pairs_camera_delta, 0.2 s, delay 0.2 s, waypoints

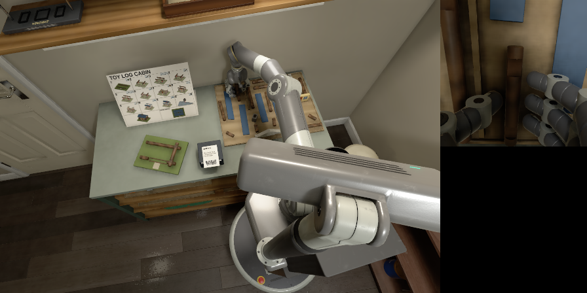R 101 -331 1395, 7 45 89, -99 13 1, 26, tips 0 -26 175, 30 24 178, 0 24 178, -30 24 178. Base. Camera 1137, -7 -45 -89

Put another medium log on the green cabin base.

rotation rx=+0.0 ry=-0.2 rz=+0.1 grip=-8 thumb thumb_x=+0 thumb_y=+4 thumb_z=+0 index index_x=+0 index_y=-4 index_z=+0 middle middle_x=+0 middle_y=-4 middle_z=+0 ring ring_x=+0 ring_y=-5 ring_z=+0 | base forward=+0 left=+0 turn_left=+0.0
